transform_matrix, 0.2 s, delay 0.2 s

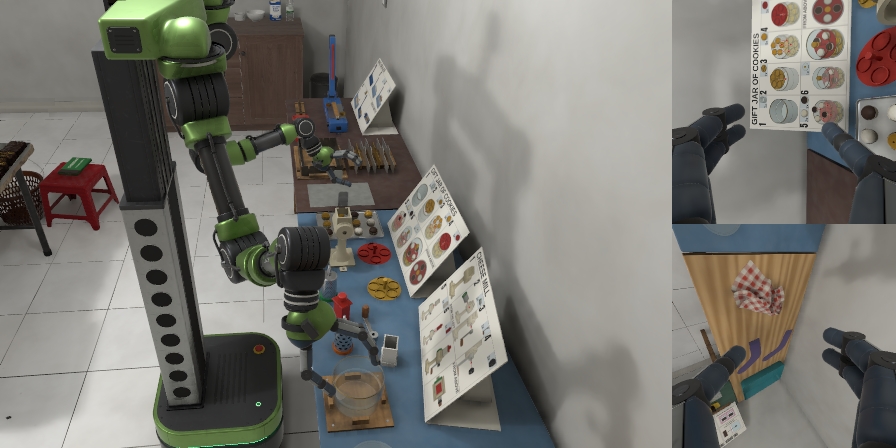R 369 -780 1227, 59 -38 -71, 80 25 54, 77, tips 0 -48 146, 12 47 147, -12 47 147. L 519 230 1040, 86 -40 -31, -31 7 -95, 77, tips 0 48 146, 12 -47 147, -12 -47 147. Base. Camera 256 -1361 1961, 11 81 -58, 99 -11 3
right matrix: 0.029 0.805 0.593 0.369 0.891 0.248 -0.380 -0.780 -0.453 0.539 -0.710 1.227; gripper: 0.077; thumb: 0.000 -0.048 0.146; index: 0.012 0.047 0.147; middle: -0.012 0.047 0.147
left matrix: -0.404 -0.312 0.860 0.519 -0.912 0.067 -0.404 0.230 0.068 -0.948 -0.312 1.040; gripper: 0.077; thumb: 0.000 0.048 0.146; index: 0.012 -0.047 0.147; middle: -0.012 -0.047 0.147
base: 0.000 0.000 0.000

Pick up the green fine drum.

right matrix: 0.321 0.671 0.668 0.433 0.903 -0.004 -0.430 -0.693 -0.286 0.741 -0.607 1.167; gripper: 0.078
left matrix: -0.404 -0.312 0.860 0.519 -0.912 0.068 -0.404 0.230 0.068 -0.948 -0.312 1.040; gripper: 0.078; thumb: 0.000 0.048 0.145
